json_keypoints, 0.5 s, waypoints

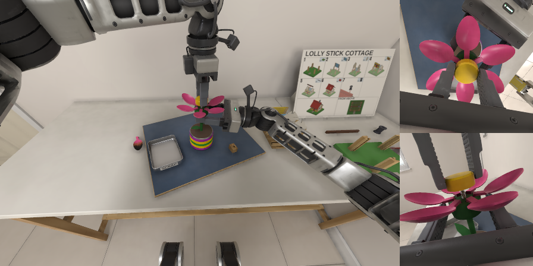R 474 -5 161, 13 99 4, 99 -13 0, 62. L 475 -7 213, 0 0 -100, -98 -22 0, 36. Base. Head 0 45. Camera 121 0 420, 70 0 -71, 0 -100 0
{"right": {"points": [459.3, -123.6, 156.7, 433.6, 0.5, 161.1, 514.9, -9.8, 161.3]}, "left": {"points": [474.4, -7.3, 333.1, 447.4, -13.6, 213.0, 502.4, -1.3, 213.3]}, "base": [0.0, 0.0, 0.000], "head": [-0.004, 0.789]}

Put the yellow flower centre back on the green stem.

{"right": {"points": [460.2, -123.7, 156.8, 450.5, -1.8, 161.2, 498.2, -7.5, 161.3]}, "left": {"points": [474.3, -7.5, 333.2, 452.1, -12.7, 213.2, 497.5, -2.5, 213.3]}, "base": [-0.1, 0.0, 0.000]}
